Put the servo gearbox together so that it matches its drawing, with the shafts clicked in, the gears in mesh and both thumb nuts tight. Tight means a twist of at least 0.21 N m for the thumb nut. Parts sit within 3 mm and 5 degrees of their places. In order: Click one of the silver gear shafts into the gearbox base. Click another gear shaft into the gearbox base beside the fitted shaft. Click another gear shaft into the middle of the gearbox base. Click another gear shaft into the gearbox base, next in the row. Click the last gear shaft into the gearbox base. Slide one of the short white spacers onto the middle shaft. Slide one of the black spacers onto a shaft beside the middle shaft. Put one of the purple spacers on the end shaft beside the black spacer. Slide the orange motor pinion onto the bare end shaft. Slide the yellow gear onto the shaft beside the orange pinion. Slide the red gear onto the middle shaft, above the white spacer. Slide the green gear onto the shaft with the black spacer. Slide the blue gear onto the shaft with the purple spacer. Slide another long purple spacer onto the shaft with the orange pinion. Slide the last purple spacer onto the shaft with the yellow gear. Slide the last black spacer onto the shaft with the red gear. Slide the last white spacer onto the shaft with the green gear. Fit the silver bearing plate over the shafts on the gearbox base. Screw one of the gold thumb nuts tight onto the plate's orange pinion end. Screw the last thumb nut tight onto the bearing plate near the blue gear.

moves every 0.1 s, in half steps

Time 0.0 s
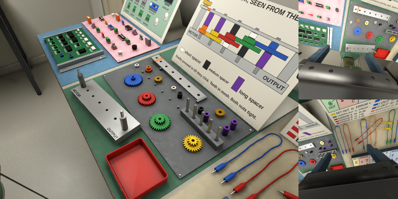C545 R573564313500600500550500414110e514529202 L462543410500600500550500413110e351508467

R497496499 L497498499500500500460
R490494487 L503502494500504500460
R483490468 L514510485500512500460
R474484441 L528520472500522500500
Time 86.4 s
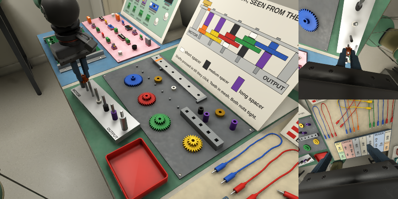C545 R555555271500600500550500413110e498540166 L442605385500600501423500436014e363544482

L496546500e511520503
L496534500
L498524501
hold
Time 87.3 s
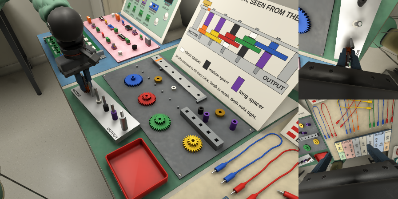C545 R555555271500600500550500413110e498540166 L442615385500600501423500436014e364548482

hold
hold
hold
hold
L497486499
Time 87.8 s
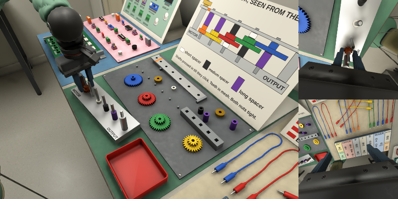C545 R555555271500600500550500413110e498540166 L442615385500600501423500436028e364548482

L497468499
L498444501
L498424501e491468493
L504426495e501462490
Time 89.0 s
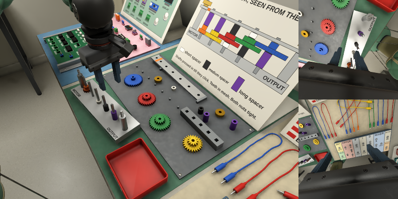C545 R555555271500600500550500414110e498540167 L469599366499600501423500436040e395534467

L584510441e599502444
L585514443e595508441
L583516444e589514443
L581518445e586518442
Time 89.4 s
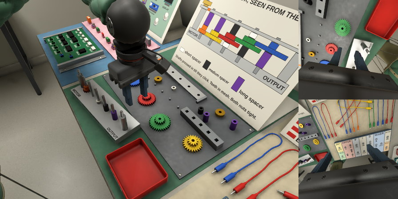C545 R555555271500600500550500413110e498540167 L486602355499600501423500436040e415534455

L581520445e584520438
L583522444e582522435
L583522444e579524433
L581520445e572526434
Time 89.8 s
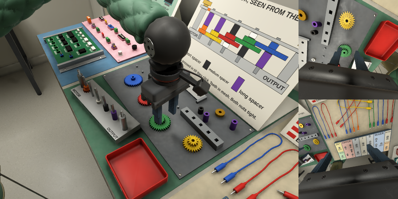C545 R555555271500600500550500413110e498540167 L505607343499600501423500436040e431537441

L578520447e570528430
L562516456e556524441
L539512472e538520459
L518508487
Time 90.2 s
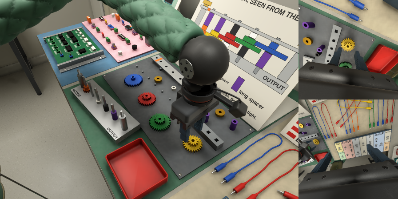C545 R555555271500600500550500414110e498540167 L521612331499600501423500436040e442540429

L505502497499500498500
hold
hold
hold
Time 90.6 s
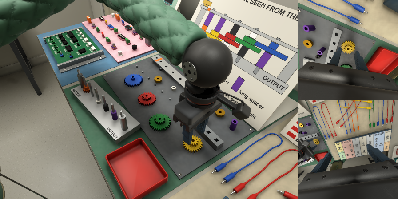C545 R555555271500600500550500414110e498540167 L522613331500600500423500436040e443541428

hold
hold
hold
L498512501
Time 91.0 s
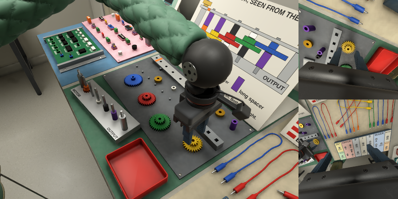C545 R555555271500600500550500413110e498540167 L522613331500600500423500436040e443541428

L498526501
L498530501
L498524501
L496514500
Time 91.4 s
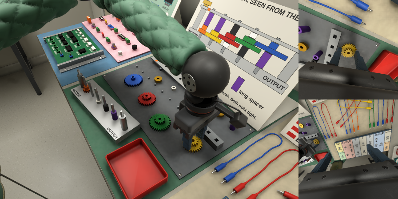C545 R555555271500600500550500413110e498540167 L522619331500600500423500436040e444545429

hold
hold
L498496501500500500460
hold
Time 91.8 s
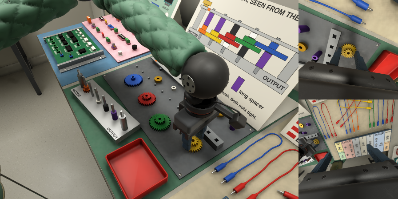C545 R555555271500600500550500414110e498540167 L522620331500600500423500436040e444545429

hold
hold
hold
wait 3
L497468499e502490492
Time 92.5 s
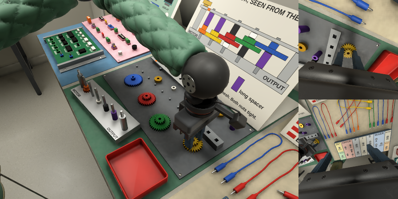C545 R555555271500600500550500413110e498540167 L522619331499600500423500436026e444545429

L494440501e496476493
L482436508e489476504
L467452519e481484518
L446464534e467490538
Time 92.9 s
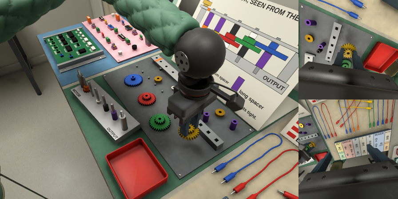C545 R555555271500600500550500414110e498540167 L519608333500600500423500436026e440538431

L425472549e450492557
L416476554e443492561
L410476556e440490559
L409476554
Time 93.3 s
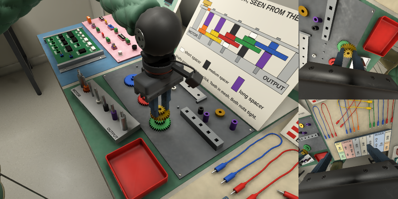C545 R555555272500600500550500413110e498540167 L499602345500600500423501436026e426534445

L412476552
L412478555e431500557
L411480557e426498555
L411482557e423504555
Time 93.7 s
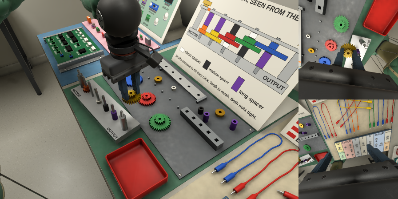C545 R555555271500600500550500413110e498540166 L480598357500600500423500436026e409532458

L410486556e422510553
L408492557e418512551
L410496556e415514548
L412498555e414520546
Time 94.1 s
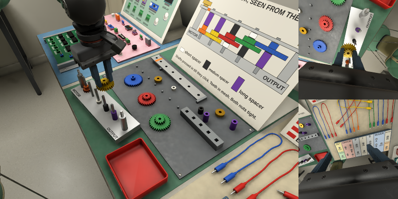C545 R555555271500600500550500413110e498540166 L461597370500600500423500436026e389534470

L417498552e415520541
L434498541e432516531
L455500526
L479498512
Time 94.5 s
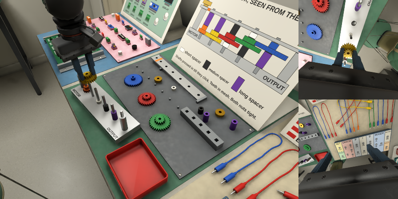C545 R555554271500600500550500413110e498540166 L448597377500600500423500436026e373537477

L493498504
hold
hold
hold
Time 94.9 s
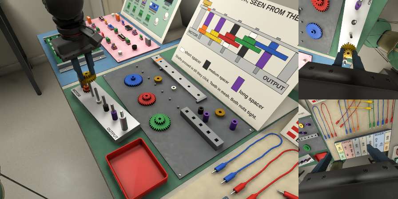C545 R555555271500600500550500413110e498540166 L448597377500600500423500436026e372537477

hold
hold
hold
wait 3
L496504500499494498500
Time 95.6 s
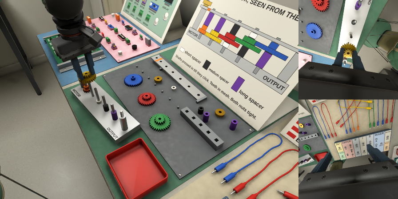C545 R555555271500600500550500413110e498540166 L448597377500600500423500436026e372537477

L496512500499488498500
L498516501
L498518501500496500500
L498528501
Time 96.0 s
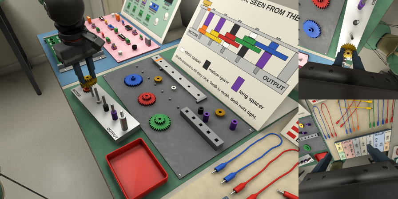C545 R555555271500600500550500413110e498540166 L448602377500600500427500431026e372539478

L498538501
L498548501e515522502
L498550501
L498542501
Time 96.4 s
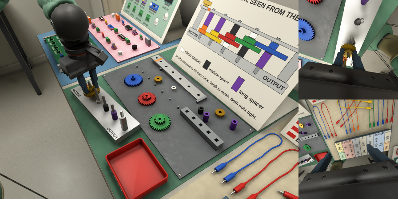C545 R555555271500600500550500413110e498540166 L448613377500600500427500431026e374543479

L498528501
L498512501
hold
L498498501
hold
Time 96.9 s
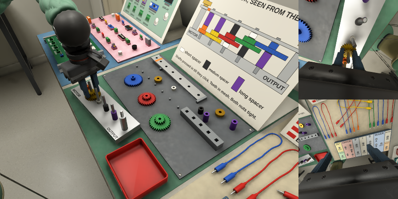C545 R555555271500600500550500413110e498540166 L448615377500600500427500431026e375545479

L498498501500500500515
hold
hold
hold
L496496500
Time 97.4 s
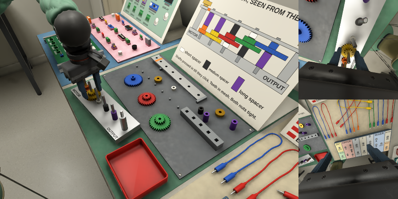C545 R555555271500600500550500413110e498540166 L448615378500600500427500431041e375545479

L496482500
L497464499
L497444499
L500436500e495470491
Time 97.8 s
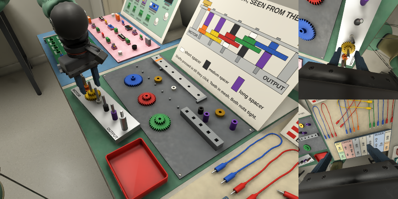C545 R555555271500600500550500413110e498540166 L448609377500600500427500431041e374542478

L510442501
L522460498500502500503
L549482497
L572498497500504500500
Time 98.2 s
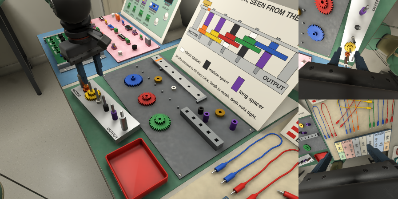C545 R555554271500600500550500413110e498540166 L452600377500600500427500432041e377538476

L583510495e570506477
L587516495502502499500e574506472
L585524494501504497500e573516473
L580532494499504498500e569524475
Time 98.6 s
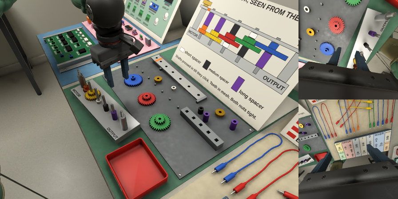C545 R555555271500600500550500414110e498540166 L474604376499600500425500434044e391539471

L580536497499504498500e570526473
L572536497
L555526498501502497500
L534516498
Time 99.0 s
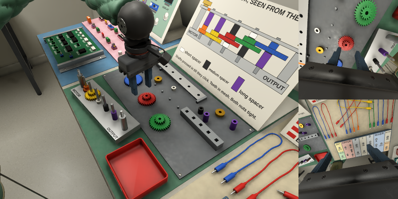C545 R555555271500600500550500414110e498540166 L488611375499600500424499436044e403543466

L515506498
hold
L498496501
hold
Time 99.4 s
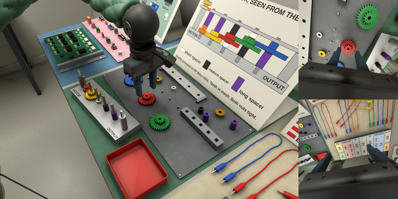C545 R555555271500600500550500413110e498540166 L492612375500600500423500436044e405544465

L498498501
hold
hold
hold
L498498501
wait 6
L496512500
